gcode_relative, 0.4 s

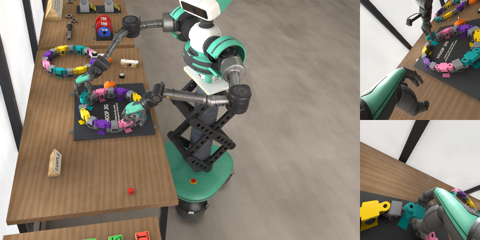R 649 -127 89, -1 1 -100, 79 -61 -1, 31, tips 15 23 124, 24 69 126, 6 69 125, -10 43 56, -22 42 51. L 520 247 152, 0 -1 -100, -72 70 -1, 44, tips 16 -17 124, 24 -76 125, 6 -76 125, -10 -40 66, -21 -39 59. Base. Camera 1001 1449 1187, -40 -68 -62, -89 45 8

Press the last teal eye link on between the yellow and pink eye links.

T1 G91 G1 X0.8 Y1.4 Z-7.3 A0.4 B-0.5 C0.0 S16.0
T2 G91 G1 X0.0 Y0.0 Z0.0 A0.0 B0.0 C0.0 S44.5
